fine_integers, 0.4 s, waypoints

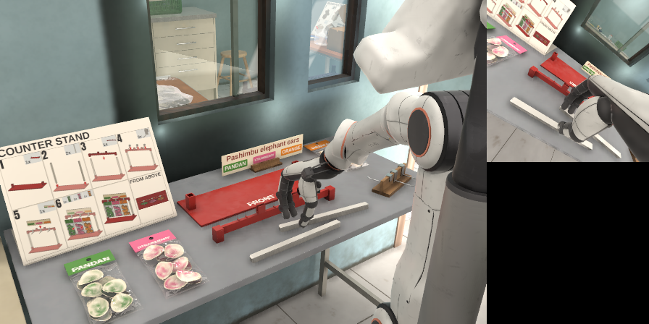R 538 -148 80, 3 3 -100, 100 0 3, 30, tips 22 41 177, 34 92 178, 9 92 178, -14 57 94, -31 56 85. Base. Camera -245 520 722, 76 -49 -43, -55 -84 -1
53780,-14818,8009,22142,22263,717,2994,2162,4100,17675,3391,9207,17813,867,9241,17816,-1392,5689,9382,-3055,5551,8455,0,0,0

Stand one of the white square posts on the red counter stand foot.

52873,-15034,1702,22158,22243,740,2990,2109,4086,17735,3405,9174,17834,865,9258,17823,-1396,5692,9387,-3026,5552,8466,-9,10,1
